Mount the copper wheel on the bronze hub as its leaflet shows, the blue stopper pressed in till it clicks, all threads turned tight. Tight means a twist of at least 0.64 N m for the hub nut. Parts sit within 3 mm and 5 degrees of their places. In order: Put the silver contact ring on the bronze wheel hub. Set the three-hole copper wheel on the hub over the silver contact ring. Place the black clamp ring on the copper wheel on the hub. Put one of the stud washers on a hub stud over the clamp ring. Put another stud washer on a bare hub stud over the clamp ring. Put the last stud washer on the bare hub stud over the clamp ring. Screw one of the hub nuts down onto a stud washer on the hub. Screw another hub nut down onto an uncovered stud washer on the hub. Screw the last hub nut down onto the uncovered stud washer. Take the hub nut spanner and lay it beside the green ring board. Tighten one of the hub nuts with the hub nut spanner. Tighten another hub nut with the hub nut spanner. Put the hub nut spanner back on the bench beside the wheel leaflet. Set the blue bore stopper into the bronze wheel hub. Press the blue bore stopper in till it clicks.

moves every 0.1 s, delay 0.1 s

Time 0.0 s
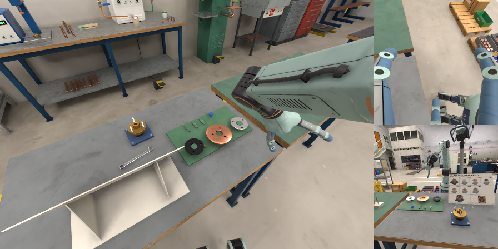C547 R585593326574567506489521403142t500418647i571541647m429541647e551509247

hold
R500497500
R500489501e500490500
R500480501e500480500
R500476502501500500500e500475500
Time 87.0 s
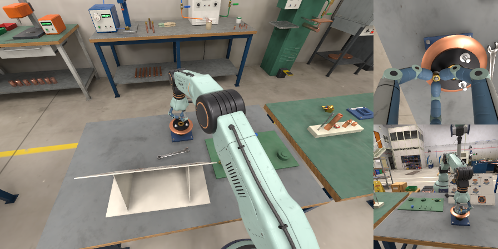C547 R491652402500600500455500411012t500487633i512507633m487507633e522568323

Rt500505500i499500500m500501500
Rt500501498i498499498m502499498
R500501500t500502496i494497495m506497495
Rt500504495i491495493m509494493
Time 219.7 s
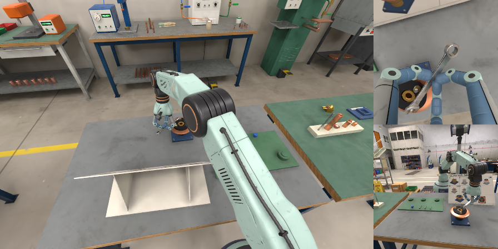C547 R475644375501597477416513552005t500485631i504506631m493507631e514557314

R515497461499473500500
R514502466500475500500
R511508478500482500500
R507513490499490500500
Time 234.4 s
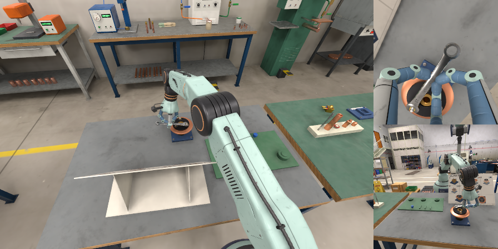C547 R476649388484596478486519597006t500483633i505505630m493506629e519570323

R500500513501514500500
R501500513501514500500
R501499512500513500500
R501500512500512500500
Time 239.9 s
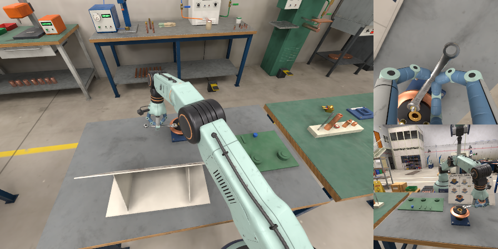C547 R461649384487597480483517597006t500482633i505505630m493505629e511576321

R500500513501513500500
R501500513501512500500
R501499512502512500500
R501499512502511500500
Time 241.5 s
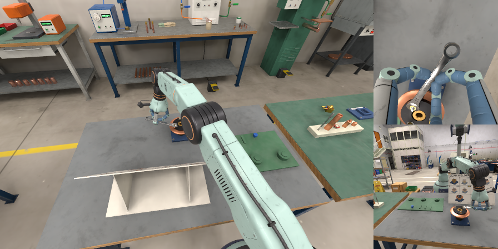C547 R461649391482597487510515598006t500482632i505505630m493505629e512578322

R500500498500498500500
hold
hold
hold
R494499499
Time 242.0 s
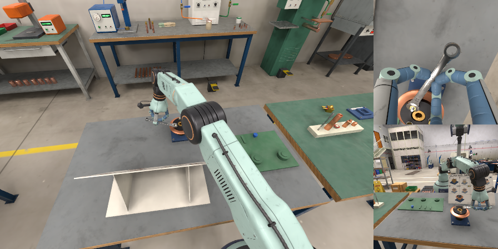C547 R461649391482597487509515598006t500482632i505505630m493506629e512578322

R489498498
R489494498
R494490498
R503490490502497499500
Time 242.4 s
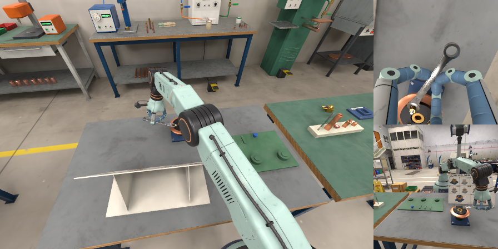C547 R458647390482597487509515598006t500482632i505505630m493506629e510580322

R511493480504493497500
R518496470505489496500
R523500463506487495500
R525503461506487494500
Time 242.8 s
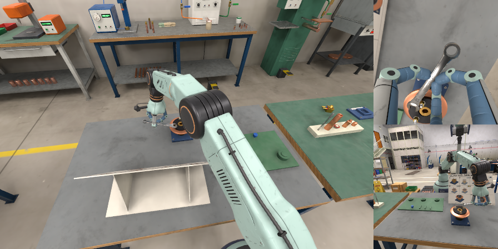C547 R463645381487599491497509600006t500482632i505505630m493506629e513555312

R525508461505487494500
R522516465504488494500
R520524468503489494500
R515532475502492495500
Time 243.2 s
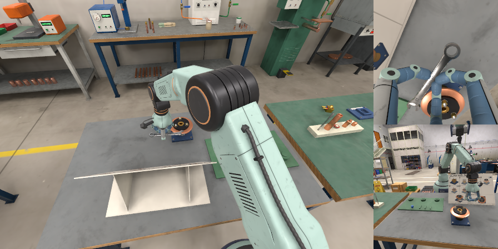C547 R474650365496600498479501598006t500482632i505505630m493506629e516542303

R511538482502494497500
R506536489501496498500
R503531494
R501523498
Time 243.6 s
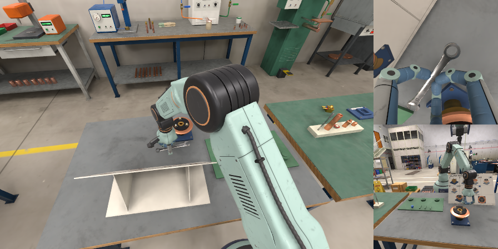C547 R478665358500600500471500596006t500482632i505505630m493506629e514545305

R501516499
R500512500
R500512500t500515490i486490487
R500507500
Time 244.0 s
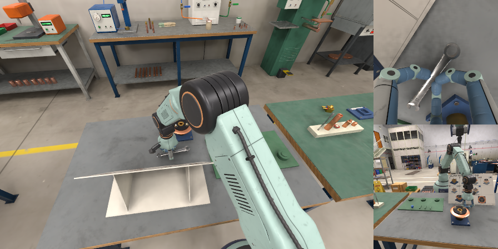C547 R479673357501600500471500596006t500482632i505505630m493506629e513549307

R500502500
hold
hold
R500500500t500509495i492494493m508495494
Rt500501500i499499500m501499500
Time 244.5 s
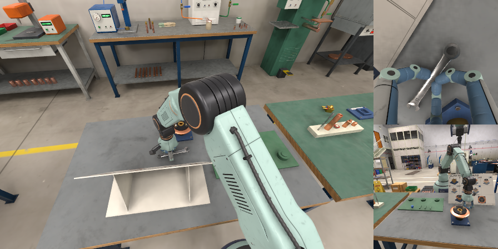C547 R479674357501600500471500596006t500482633i505505630m493506629e512549308

Rt500498500i501501500m499501500
Rt500496500i503502500m496502500
Rt500492499i512506500m491504500
Rt500490500i517507501m489505502
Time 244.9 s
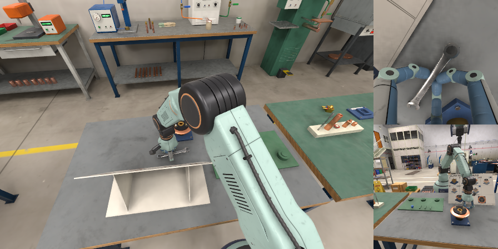C547 R479674357501600500471500596012t500479633i507507631m491507630e512549308

Rt500494499i513505501m490504502
Rt500501500i507502502
Rt500504500m497501501
hold
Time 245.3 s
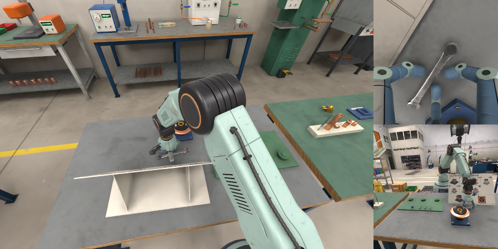C547 R479674357501600500471500596034t500473633i521513632m480512632e512549308

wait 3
Rm499500500
hold
hold
R500489500t500498500i502501500m498502500
R501476500
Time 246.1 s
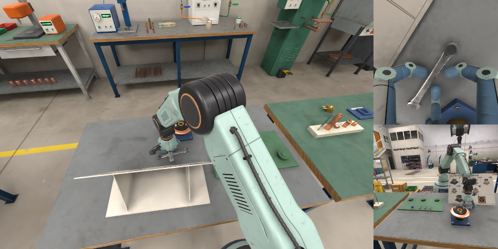C547 R479674357501600500471500596033t500475633i521513633m479512632e513548307

R505463501501500500500t500498500
R510456502502500500500
R518454504503500500500m499500500
R527458506505500501500
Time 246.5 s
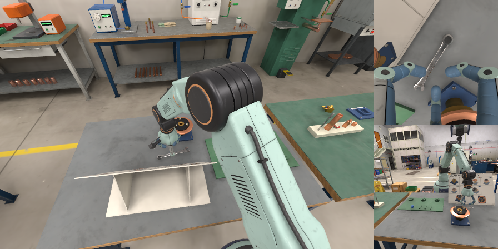C547 R482657358500600503471497596037t500473633i523514633m477514632e519537300

R537467508507500501500
R545475509508500501500
R549485510509500500500
R551492511509500500500
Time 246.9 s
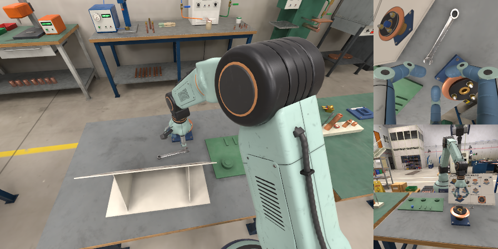C547 R499644362498599514471486595038t500473633i523514633m477514632e531526292

R552496511509500501500
R552498511509500501500
R552498511507500500500
R552499511505500500500
